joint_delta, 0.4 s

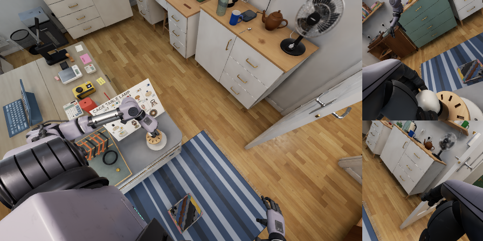R joints -20 30 97 59 -31 -36, 388 -375 158, 21 12 -97, 91 34 23, 96, tips 15 -12 123, 26 106 124, 5 106 125, -16 106 122, -40 102 103. L joints -27 48 115 79 -67 -76, 263 349 219, 1 0 -100, -11 99 0, 34, tips 20 -22 124, 23 -73 126, 5 -70 125, -12 -43 55, -28 -40 51. Torso joints 639. Base. Head 44 67. Camera 202 40 1008, 28 27 -92, 69 -72 0

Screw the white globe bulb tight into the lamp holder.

R499500501501500500500t500500500i500500500m500500500r500500500l500500500 L521487488502451456485t498457481i498525492m500520491r500501501l500500500 B500500500
